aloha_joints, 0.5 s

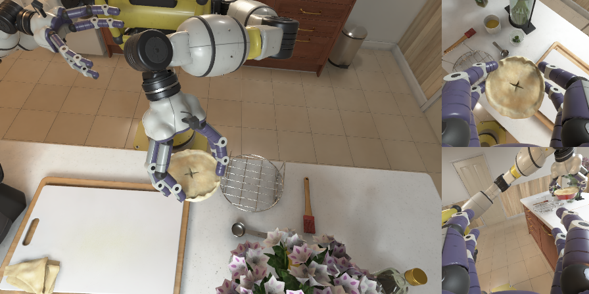R joints 44 59 -13 144 110 -42 99, 442 -117 265, 21 97 -7, 95 -22 -24, 202, tips 29 -117 235, 29 116 235, -29 116 235, -29 -116 235. L joints 113 17 -89 71 -108 103 -4, 922 231 206, 46 34 -82, 62 -79 2, 100, tips 29 69 236, 29 -56 236, -29 -85 235, -29 85 235. Torso joints 460. Camera 1277 244 866, -57 7 -82, 0 100 8
[1.974, 0.299, -1.555, 1.231, -1.883, 1.798, -0.076, 0.49, 0.029, 0.069, 0.236, 0.029, -0.056, 0.236, -0.029, -0.085, 0.235, -0.029, 0.085, 0.235, 0.761, 1.030, -0.234, 2.506, 1.920, -0.728, 1.726, 1.00, 0.029, -0.117, 0.235, 0.029, 0.116, 0.235, -0.029, 0.116, 0.235, -0.029, -0.116, 0.235, 0.460]

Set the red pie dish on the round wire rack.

[2.153, 0.387, -1.852, 1.271, -1.642, 1.804, 0.145, 0.51, 0.029, 0.072, 0.236, 0.029, -0.061, 0.236, -0.029, -0.060, 0.235, -0.029, 0.060, 0.235, 0.761, 1.031, -0.233, 2.506, 1.920, -0.728, 1.726, 1.00, 0.029, -0.117, 0.235, 0.029, 0.116, 0.235, -0.029, 0.116, 0.235, -0.029, -0.116, 0.235, 0.460]
